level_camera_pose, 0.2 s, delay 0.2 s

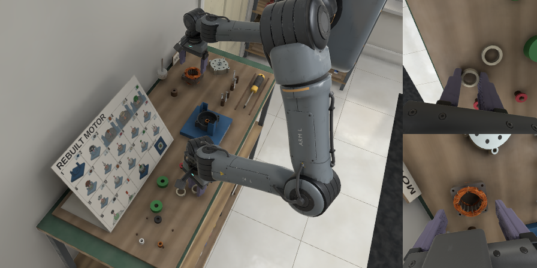R 28 992 1162, 0 100 0, 85 0 -52, 87. L 50 1055 630, 0 100 0, -66 0 75, 30. Base. Camera 1087, 5 78 63, 100 -6 0
R507748541500600500585500448087 L513764408500600500434500575030 B500500500

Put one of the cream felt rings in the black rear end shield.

L514755421500600500435500576027
